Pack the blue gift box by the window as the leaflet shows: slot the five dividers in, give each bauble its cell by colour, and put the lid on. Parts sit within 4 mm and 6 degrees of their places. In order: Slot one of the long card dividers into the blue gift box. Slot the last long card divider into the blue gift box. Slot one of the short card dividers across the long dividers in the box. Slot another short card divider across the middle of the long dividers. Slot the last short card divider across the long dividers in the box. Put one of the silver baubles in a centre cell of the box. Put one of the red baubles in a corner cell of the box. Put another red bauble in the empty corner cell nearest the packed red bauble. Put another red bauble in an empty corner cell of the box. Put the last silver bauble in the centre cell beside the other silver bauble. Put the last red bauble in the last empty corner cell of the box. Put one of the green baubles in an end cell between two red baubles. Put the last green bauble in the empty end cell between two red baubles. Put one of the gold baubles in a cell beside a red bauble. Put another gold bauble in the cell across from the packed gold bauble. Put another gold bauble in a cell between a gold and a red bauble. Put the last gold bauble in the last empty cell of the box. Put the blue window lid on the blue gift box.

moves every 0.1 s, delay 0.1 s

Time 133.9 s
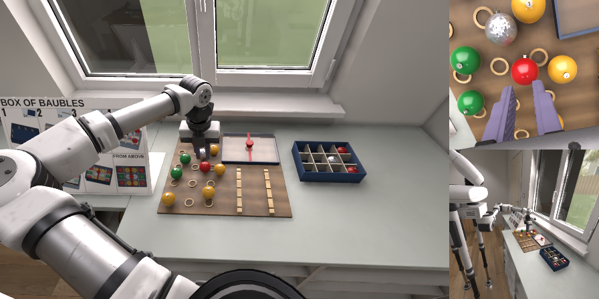C545 R483623360501600500600499496020e426561289 E516545

hold
hold
R501501500499503502531
R502501501498506503500
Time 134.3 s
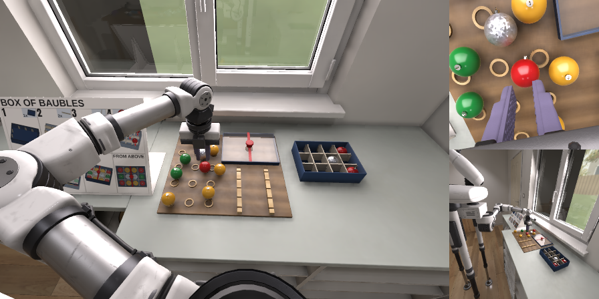C545 R483623360500600500600500494020e426561289 E516545

R502501502497510505500
R502502502495513506500
R503502501494515507500
R503503502494516507500
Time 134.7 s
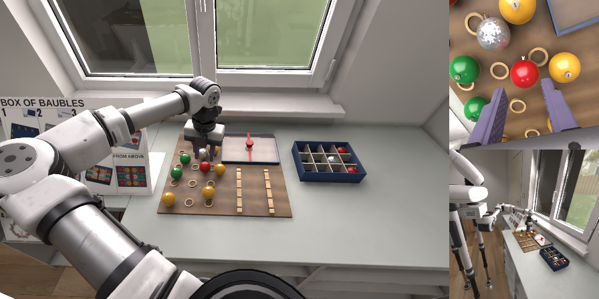C545 R484624361491599494597508476051e431559295 E516545

R503503502494517507500
R502503502493517506500
R502503502492516506500
R503503501492515506500
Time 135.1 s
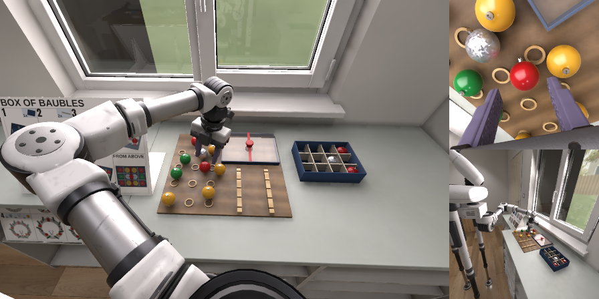C545 R485625362479597488586512451051e436558303 E516545

R502503501492515506500
R502502501491516505500
R502503501490516505500
R502503501490515505500
